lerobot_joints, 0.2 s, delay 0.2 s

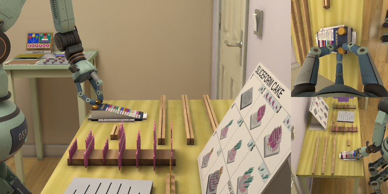R joints -47 22 142 -83 44 -17, 296 125 62, 47 -38 -80, -64 48 -61, 18, tips 0 -17 147, 16 8 147, -15 8 147. Torso joints 258. Base. Camera 543 -1264 463, -5 96 -27, 100 5 -2
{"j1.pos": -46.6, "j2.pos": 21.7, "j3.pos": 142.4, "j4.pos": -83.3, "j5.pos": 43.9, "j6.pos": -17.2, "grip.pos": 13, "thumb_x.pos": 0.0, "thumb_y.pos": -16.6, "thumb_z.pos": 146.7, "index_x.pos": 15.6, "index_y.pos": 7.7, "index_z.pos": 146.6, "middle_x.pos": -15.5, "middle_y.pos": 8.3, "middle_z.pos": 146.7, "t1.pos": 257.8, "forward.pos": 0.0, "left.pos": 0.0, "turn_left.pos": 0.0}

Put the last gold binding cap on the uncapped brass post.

{"j1.pos": -46.7, "j2.pos": 21.6, "j3.pos": 142.4, "j4.pos": -83.2, "j5.pos": 43.9, "j6.pos": -17.2, "grip.pos": 16, "thumb_x.pos": 0.0, "thumb_y.pos": -25.4, "thumb_z.pos": 146.7, "index_x.pos": 9.3, "index_y.pos": 13.9, "index_z.pos": 141.5, "middle_x.pos": -9.5, "middle_y.pos": 14.2, "middle_z.pos": 140.9, "t1.pos": 257.8, "forward.pos": -0.1, "left.pos": 0.1, "turn_left.pos": 0.0}
